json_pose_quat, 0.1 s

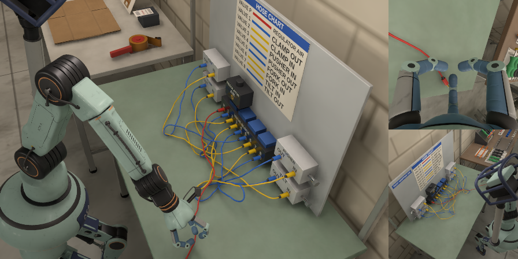R 462 -231 86, 50 -23 -83, 11 -94 32, 22, tips 0 -20 132, 16 9 132, -16 9 132. Base. Camera 447 -811 1105, 1 72 -70, 100 -2 0
{"arm": {"position": [0.462, -0.231, 0.086], "rotation": [0.144, 0.952, 0.098, 0.250], "gripper": 0.022, "thumb": [0.000, -0.020, 0.132], "index": [0.016, 0.009, 0.132], "middle": [-0.016, 0.009, 0.132]}, "base": [0.000, 0.000, 0.000]}

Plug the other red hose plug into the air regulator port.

{"arm": {"position": [0.458, -0.234, 0.088], "rotation": [0.174, 0.948, -0.011, 0.266], "gripper": 0.023, "thumb": [0.000, -0.020, 0.133], "index": [0.017, 0.009, 0.132], "middle": [-0.017, 0.009, 0.133]}}
